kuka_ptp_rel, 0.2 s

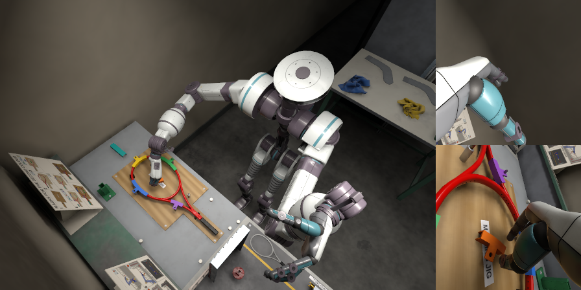R joints 14 59 -13 105 62 -48 -42, 615 -443 44, 30 -24 -92, 61 79 -1, 21, tips 22 29 153, 23 87 155, 9 55 93. L joints 87 12 14 107 25 -100 101, 714 324 905, 69 -71 16, -71 -63 31, 119, tips 21 14 152, 30 -130 154, 6 -130 154. Torso joints 550. Base. Camera 961 321 1596, -44 -35 -83, -68 73 5

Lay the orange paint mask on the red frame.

R: PTP_REL {A1 -0.11, A2 -0.70, A3 -0.65, A4 -1.09, A5 0.12, A6 1.01, A7 -1.28}
R: GRIP(21.5)
